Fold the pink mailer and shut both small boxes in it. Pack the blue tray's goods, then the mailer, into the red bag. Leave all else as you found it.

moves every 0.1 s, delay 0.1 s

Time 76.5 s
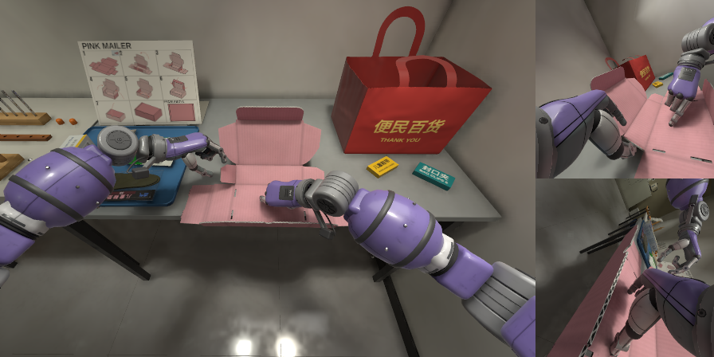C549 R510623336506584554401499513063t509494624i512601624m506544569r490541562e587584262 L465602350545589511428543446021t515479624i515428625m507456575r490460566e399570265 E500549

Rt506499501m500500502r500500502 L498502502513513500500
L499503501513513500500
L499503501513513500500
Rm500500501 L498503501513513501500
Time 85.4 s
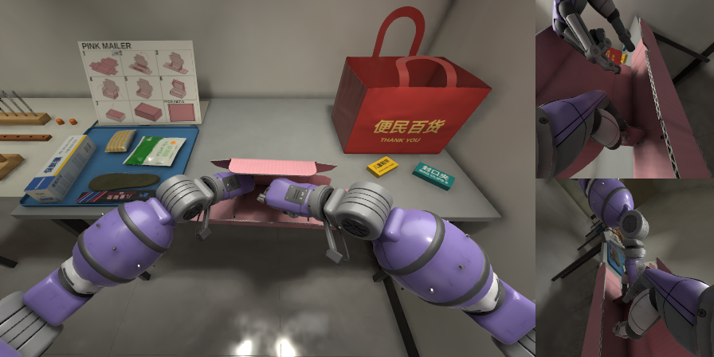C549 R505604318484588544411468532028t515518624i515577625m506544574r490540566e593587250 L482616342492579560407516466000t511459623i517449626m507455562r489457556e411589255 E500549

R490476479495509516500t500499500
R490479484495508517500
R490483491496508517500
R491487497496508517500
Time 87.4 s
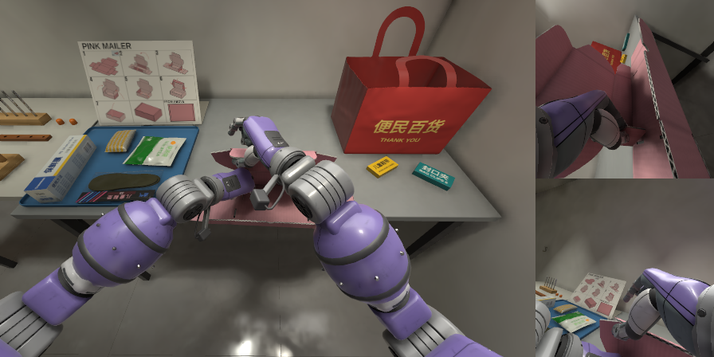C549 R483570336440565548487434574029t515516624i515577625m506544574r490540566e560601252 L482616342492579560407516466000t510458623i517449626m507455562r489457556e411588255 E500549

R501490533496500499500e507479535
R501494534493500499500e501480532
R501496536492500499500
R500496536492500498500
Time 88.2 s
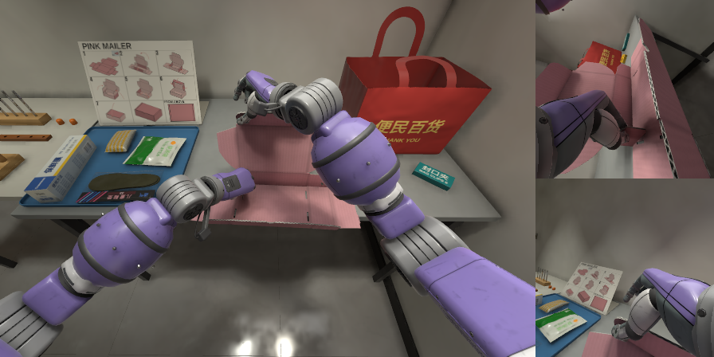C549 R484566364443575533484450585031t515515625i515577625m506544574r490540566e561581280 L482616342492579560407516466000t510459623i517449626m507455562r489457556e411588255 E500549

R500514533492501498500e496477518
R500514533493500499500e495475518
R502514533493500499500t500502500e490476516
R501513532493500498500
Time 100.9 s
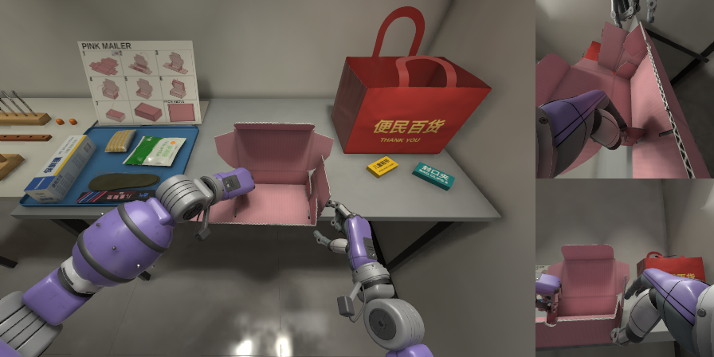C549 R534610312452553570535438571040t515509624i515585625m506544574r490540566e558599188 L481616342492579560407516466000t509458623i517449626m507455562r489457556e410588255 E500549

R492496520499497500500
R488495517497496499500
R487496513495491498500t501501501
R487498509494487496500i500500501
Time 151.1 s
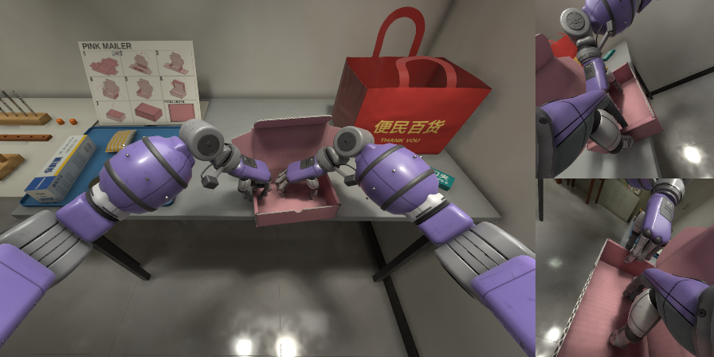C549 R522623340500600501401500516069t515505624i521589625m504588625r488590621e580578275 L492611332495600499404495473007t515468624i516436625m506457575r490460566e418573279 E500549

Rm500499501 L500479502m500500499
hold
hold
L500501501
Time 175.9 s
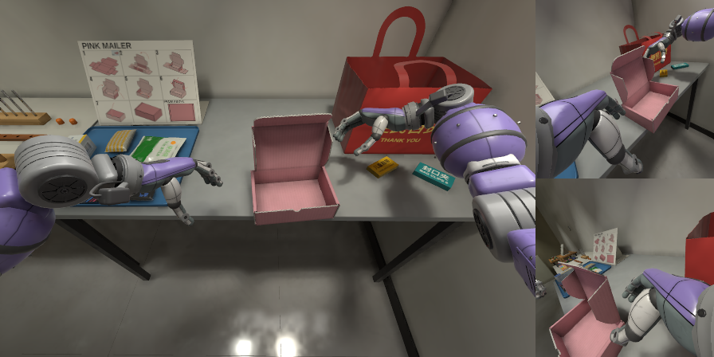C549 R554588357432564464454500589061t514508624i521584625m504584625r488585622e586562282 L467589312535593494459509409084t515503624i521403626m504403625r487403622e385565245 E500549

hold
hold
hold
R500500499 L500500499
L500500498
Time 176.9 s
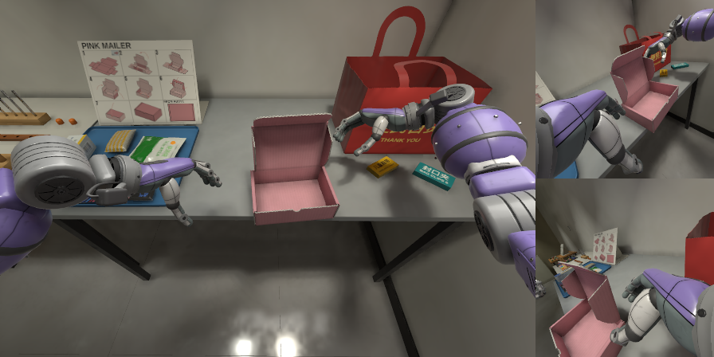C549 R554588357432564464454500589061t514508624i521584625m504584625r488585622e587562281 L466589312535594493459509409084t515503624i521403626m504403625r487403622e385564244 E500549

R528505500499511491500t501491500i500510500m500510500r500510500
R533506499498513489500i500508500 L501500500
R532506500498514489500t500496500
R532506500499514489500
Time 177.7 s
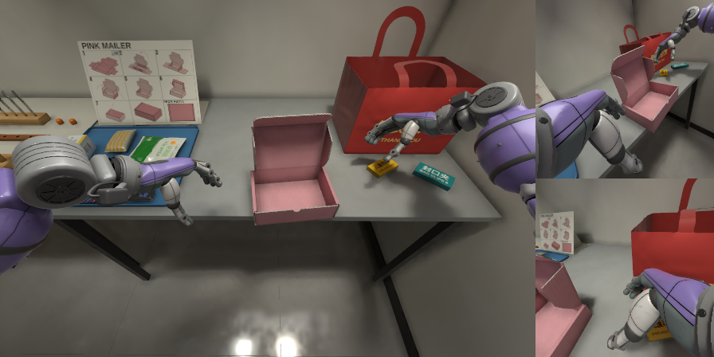C549 R578593357443581484489512599079t515500625i521593625m504594625r488594622e601562268 L466589312535593493459509409084t515503624i521403626m504403625r487403622e385564244 E500549

R532506500498514489500
R533506501499514489500
R532506501499514489500
R532506500498514489500
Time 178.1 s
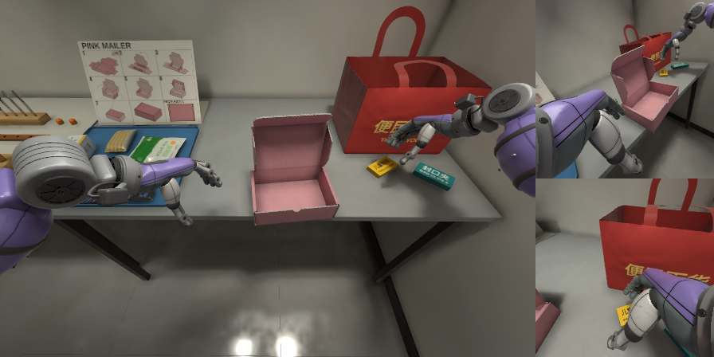C549 R593596358455589493512514598079t515500625i521593625m504594625r488594622e606561264 L466589312535593493459509409084t515503624i521403626m504403625r487403622e385564244 E500549

R532506500498514489500
R531506501499514489500
R532507501499514488500
R531507501498514489500
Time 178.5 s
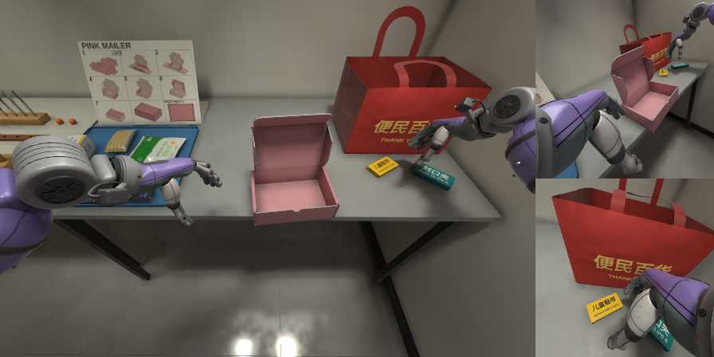C549 R607599358469595499535513593079t515500625i521593625m504594625r488594622e608559262 L466589312535594493459509409084t515503624i521403626m504403625r487403622e385564244 E500549

R531506501498514489500
R530506501499513489500
R532506502499514488500
R531507502498514488500
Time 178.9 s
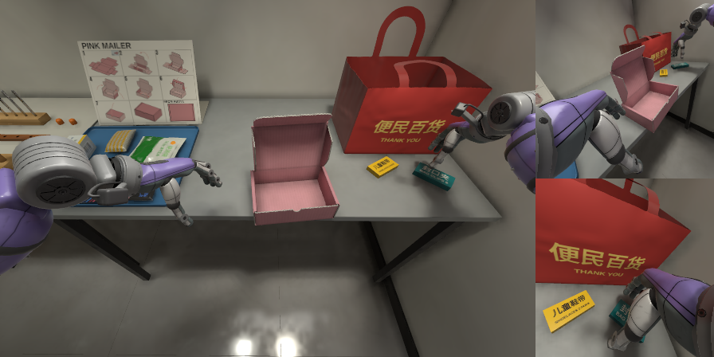C549 R622601358485599501555508583079t515500625i521593625m504594625r488595622e608558262 L466589312535594493459509409084t515503624i521403626m504403625r487403622e385564244 E500549

R529507501498513489500
R517504501499508493500
hold
hold
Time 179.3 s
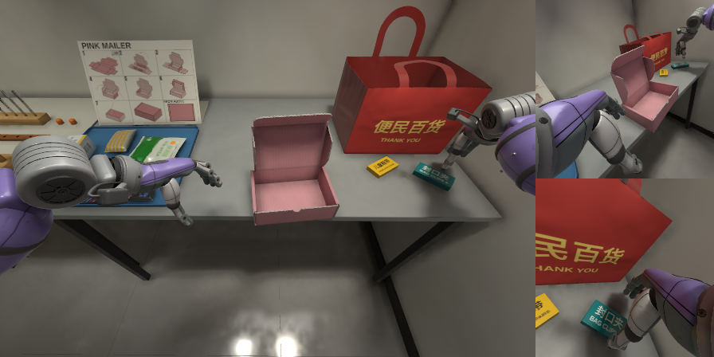C549 R634604359499600500570501572079t515500625i521593625m504594625r488595622e606558266 L466589312535594493459509409084t515503624i521403626m504403625r487403622e385564244 E500549

hold
hold
R500518499500501500500
R500533499500502500500
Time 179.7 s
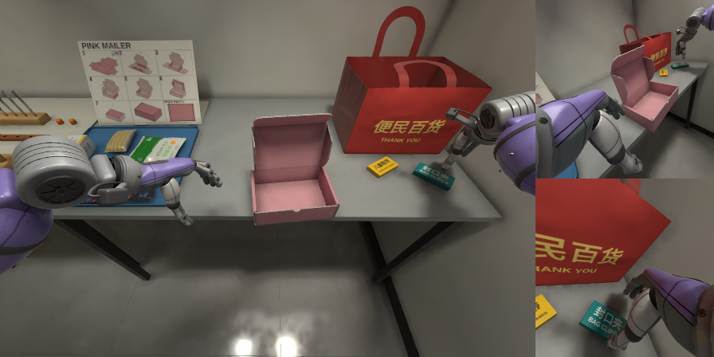C549 R634604359500600500570500571079t515500625i521593625m504594625r488595622e605558266 L466589312535594493459509409084t515503624i521403626m504403625r487403622e385565244 E500549

R500534499
R500528499500501500500
R499523500
R500520500
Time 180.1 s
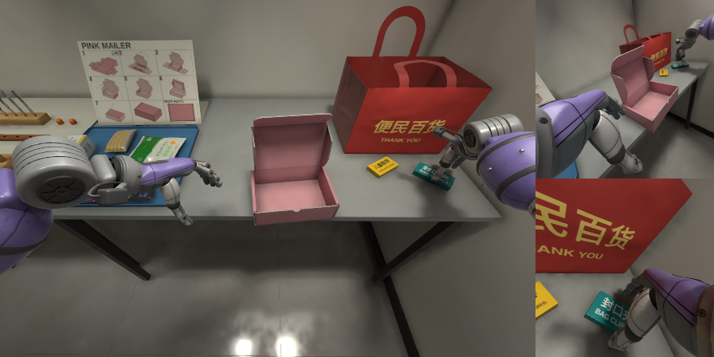C549 R634617358500600500571500570079t515500625i521594625m504594625r488595622e602562267 L466589312535594493459509409084t515503624i521403626m504403625r487403622e385564244 E500549

R500512500
hold
hold
Rt500502500i500497500m500497500r500498500
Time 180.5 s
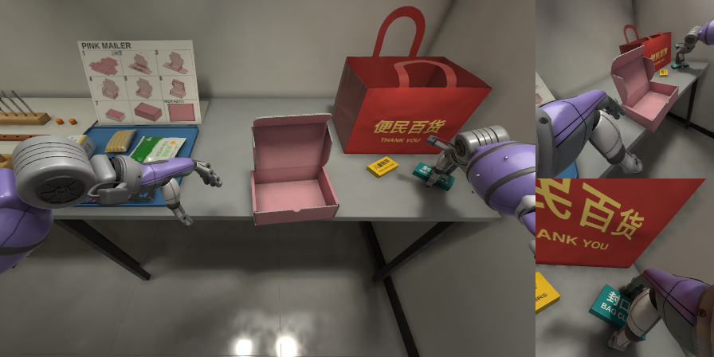C549 R634623358500600500572500570079t515500625i521593625m504594625r488594622e600564268 L466589312535594493459509409084t515503624i521403626m504403625r487403622e385564244 E500549

Rt500504500i500495500m500495500r500496500
Rt500504500i500495500m500495500
Rt500504500i500495500m500495500r500496500
Rt500504500i500495500m500495500r500496500
Rt500504500i500495500m500495500r500496500
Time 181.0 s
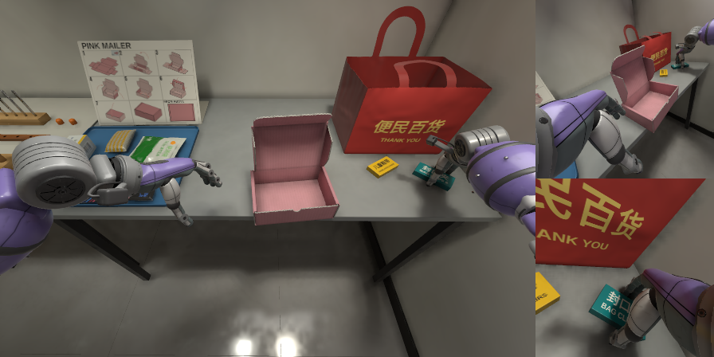C549 R634623358500600500572500570067t515505625i521587625m504587625r488590622e600564268 L466589312535594493459509409084t515503624i521403626m504403625r487403622e385564244 E500549

Rt500504500i500495500m500495500r500496500
Rt500504500i500495500m500495500r500496500
Rt500504500i500495500m500495500r500495500
Rt500504500i500495500m500495500r500495500
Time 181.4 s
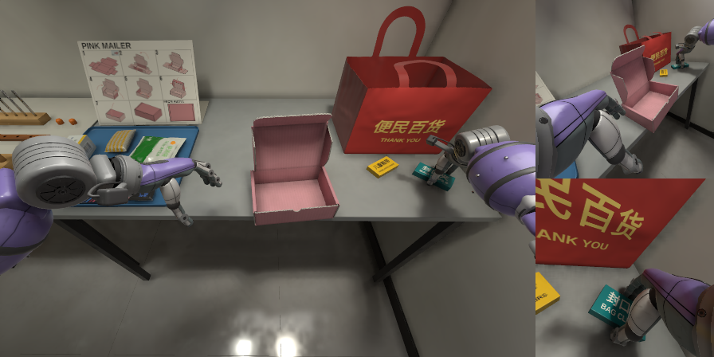C549 R634623358500600500572500570056t515510625i521580625m504581625r488584622e600564268 L466589312535594493459509409084t515503624i521403626m504403625r487403622e385564244 E500549

Rt500504500i500495500m500495500r500495500
Rt500501500i500499500m500501500r500494500
Rt500509499i500496499m500499499r500494500
Rt501518498i500492499m500497499
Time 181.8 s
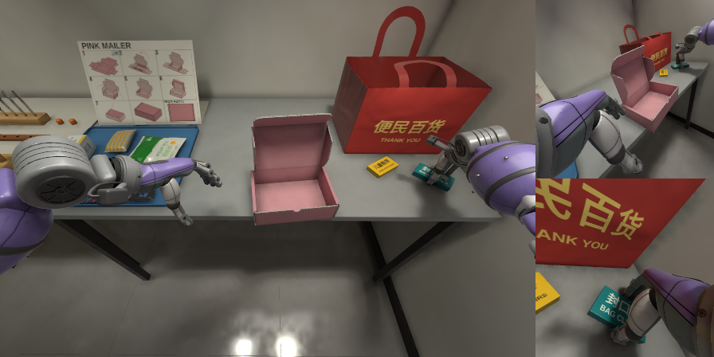C549 R634623358500600500572500570053t515510625i521578625m504579625r488578622e600564268 L466589312535594493459509409084t515503624i521403626m504403625r487403622e385564244 E500549

Rt501523496i500489498m500494499r500497499
Rt500522497r500496499
Rt500523496i499486498m500493499
hold
hold
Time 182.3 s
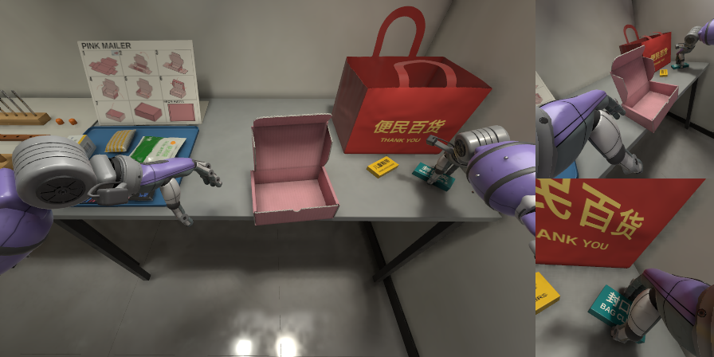C549 R634623358500600500572500570049t516513624i521577625m504578625r488578622e600564268 L466589312535594493459509409084t515503624i521403626m504403625r487403622e385565244 E500549

R499478500i500487498e509490495
R496458499500499500500
R485456493500495500500
R470467488500490500500
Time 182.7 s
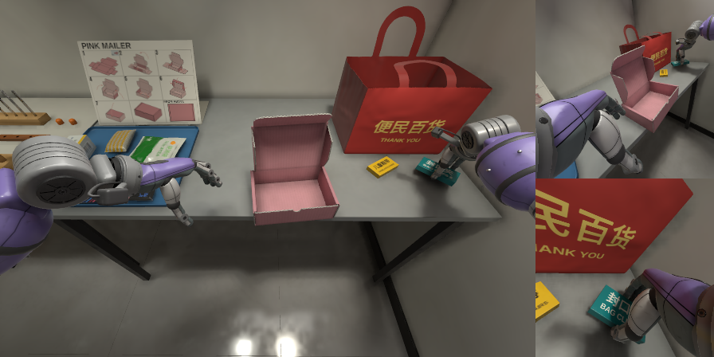C549 R633614358500600500571500570049t516513624i521577625m504577625r487577622e604561266 L466589312535594493459509409084t515503624i521403626m504403625r487403622e385564244 E500549

R460480485500486500500
R455490483500485501500
R451495482499484501500t499523497
R452496482499484501500e510496484
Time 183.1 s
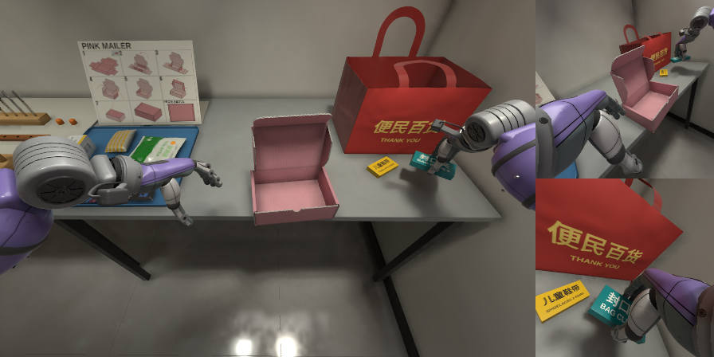C549 R617604352500600501557499582049t516513624i521577625m504577625r487577622e611560256 L466589312535593493459509409084t515503624i521403626m504403625r487403622e385565244 E500549

R451496482499484501500
R452496482499484501500
R452496482500483501500
R451497482500483500500
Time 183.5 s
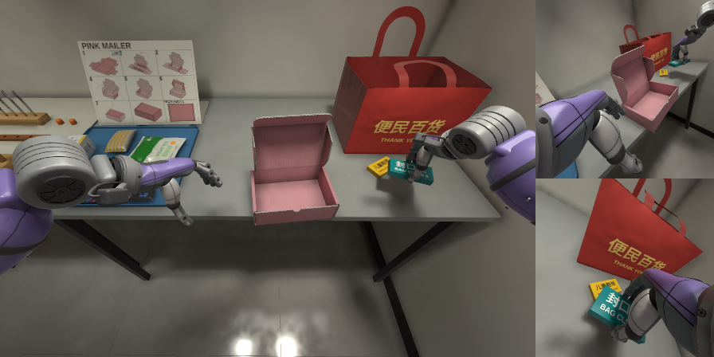C549 R596602345500600500536500593049t515513625i521577625m504577625r487577622e614559251 L466589312535593493459509409084t515503624i521403626m504403625r487403622e385565244 E500549

R451497482499484500500
R451497482499484501500
R452496482500484501500
R453496483500484501500t499523496e495504506
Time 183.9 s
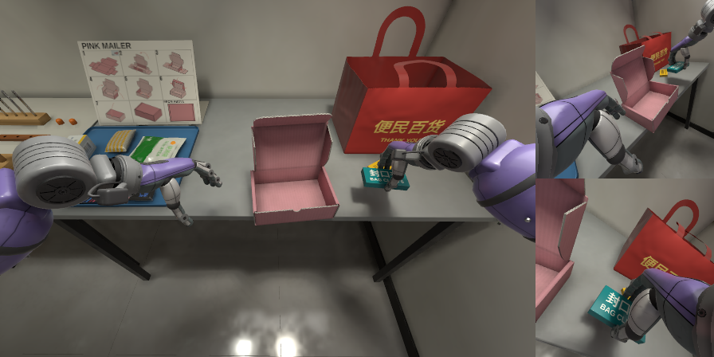C549 R574601337500600500512500599049t515513625i521577625m504577625r487577622e614560250 L466589312535594493459509409084t515503624i521403626m504403625r487403622e385565244 E500549

R452497484499484501500e493505510
R451497485499484500500
R450498489500485500500
R450499494500486500500
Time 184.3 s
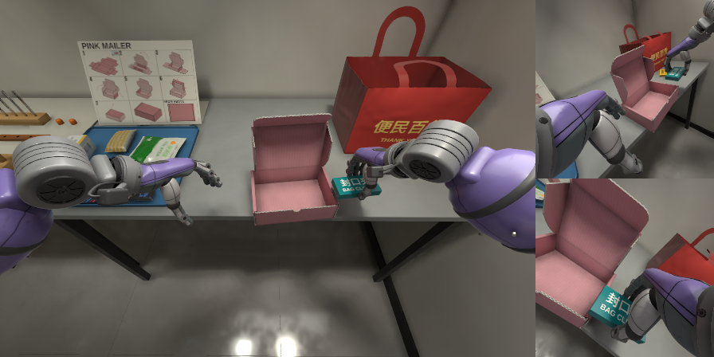C549 R553599330500600500487500599049t515513625i521577625m504577625r487577622e610563254 L466589312535594493459509409084t515503624i521403626m504403625r487403622e385565244 E500549

R448501499500486501500
R450503504500487501500
R450503506500487500500
R453503506500488500500
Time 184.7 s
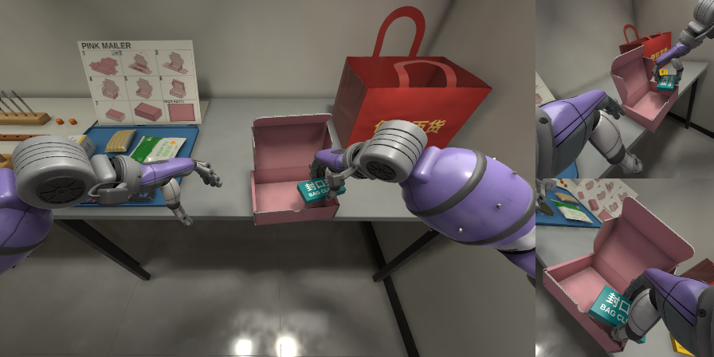C549 R531600329500600500467500594049t515513625i521577625m504577625r487577622e599570264 L466589312535594493459509409084t515503624i521403626m504403625r487403622e385565244 E500549

R470502504500493501500
R490500501
R500500499500500500500
hold
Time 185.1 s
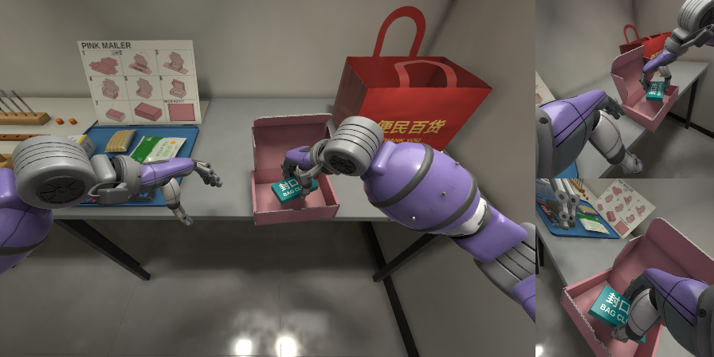C549 R518600331500600500457500590049t515513625i521577625m504577625r487577622e590573271 L466589312535594493459509409084t515503624i521403626m504403625r487403622e385565244 E500549

hold
R499512510e498500501
R498525518
R499532515
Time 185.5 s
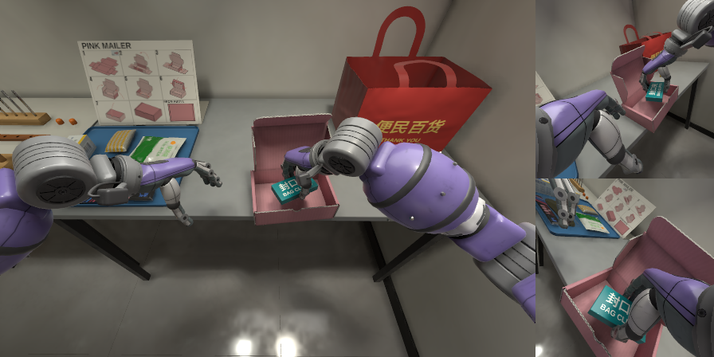C549 R518603333500600500457500590049t515513625i521577625m504577625r487577622e590573271 L466589312535594493459509409084t515503624i521403626m504403625r487403622e385565245 E500549

R499534509
R500527504
R500521501
R500516500
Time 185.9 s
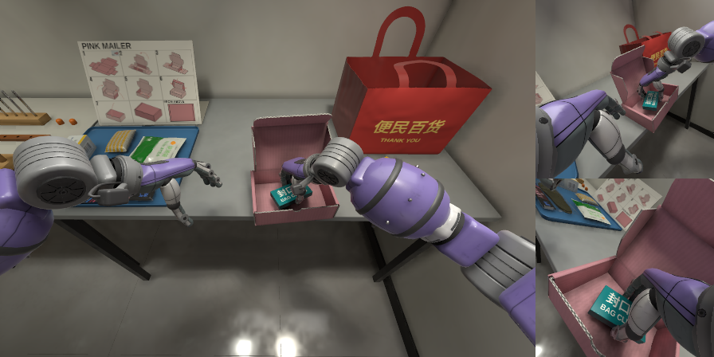C549 R517616337500600499457501590049t515513625i521577625m504577625r487577622e587577270 L466589312535594493459509409084t515503624i521403626m504403625r487403622e385565244 E500549

R500515500
R500508500
hold
R500500500
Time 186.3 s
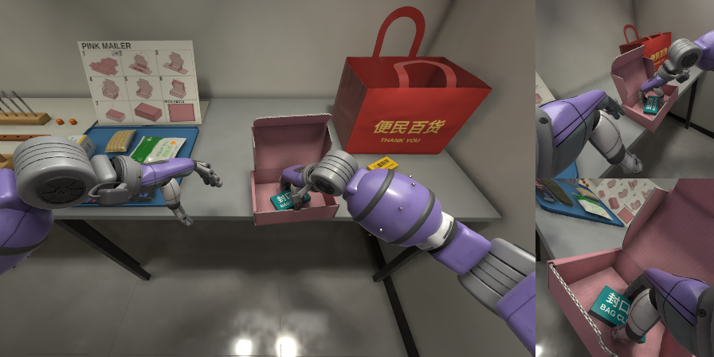C549 R517622337500600500457500590049t515513625i521577625m504577625r487577622e586579268 L466589312535594493459509409084t515503624i521403626m504403625r487403622e385565244 E500549

hold
Rt499517497i500490498m500495499r501497500
Rt500506500i500497500m500498500r500499500
Rt500499500i500501500m500501500r500501500
Rt500499500i500502500
Rt500499500i500502500m500502500r500502500
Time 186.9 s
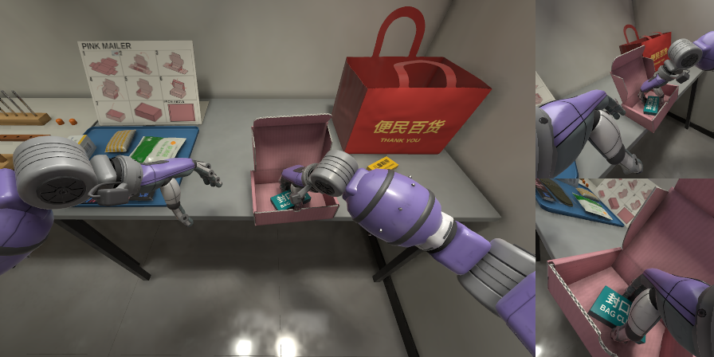C549 R517622337500600500457500590053t515510625i521578625m504578625r488578622e586579268 L466589312535594493459509409084t515503624i521403626m504403625r487403622e385565244 E500549

Rt500499500i500502500m500503500r500503500
Rt500496500i500506500m500506500r500507500
Rt500496500i500507500m500506500r500507500
Rt500498500
Rm500502500
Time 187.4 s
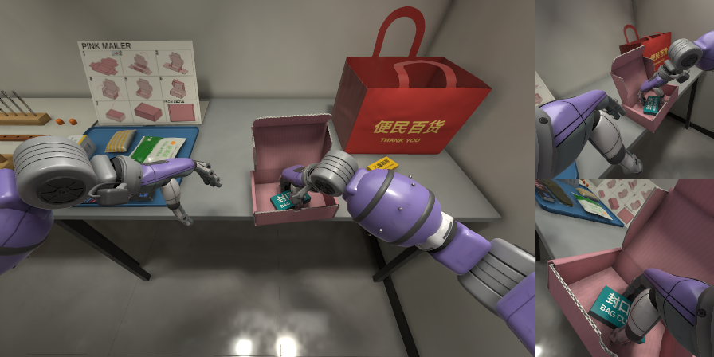C549 R517622337500600500457500590062t515507625i521584625m504584625r488585622e586579268 L466589312535594493459509409084t515503624i521403626m504403625r487403622e385565244 E500549

Rt500501500
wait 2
R500478497t500495500i500505500m500506500r500505500
R502456494
R509451489i500504500m500504500e515481506
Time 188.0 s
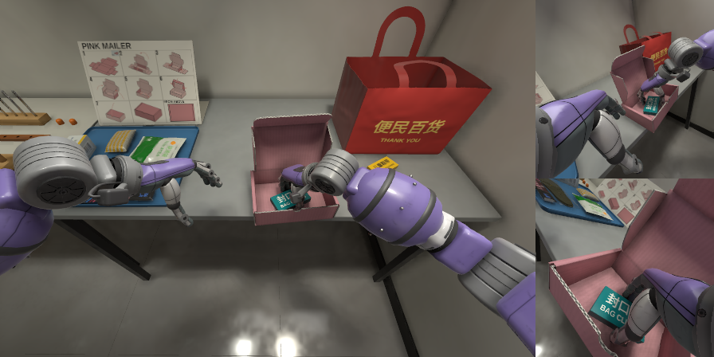C549 R517619337500600500457500590066t515506625i521587626m504587625r487588622e587578269 L466589312535594493459509409084t515503624i521403626m504403625r487403622e385565244 E500549

R518459485500499500500e523480499
R531474480
R542486477499499500500
R546494478499498500500
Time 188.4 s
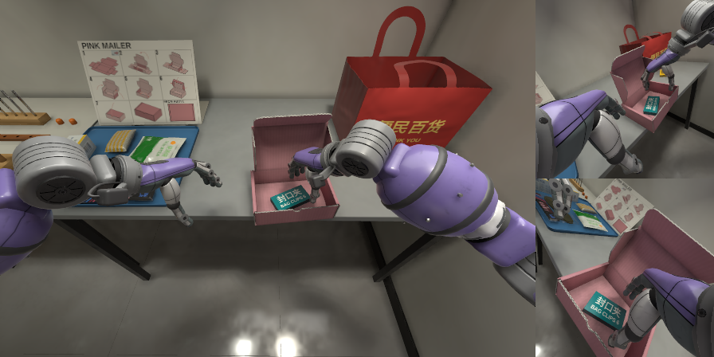C549 R525601330500600501456499590074t515502625i521591626m504591625r487592622e597570267 L466589312535593493459509409084t515503624i521403626m504403625r487403622e385564244 E500549

R549496483
R550498496499498500500
R551500509499498500500
R548503520500498500500
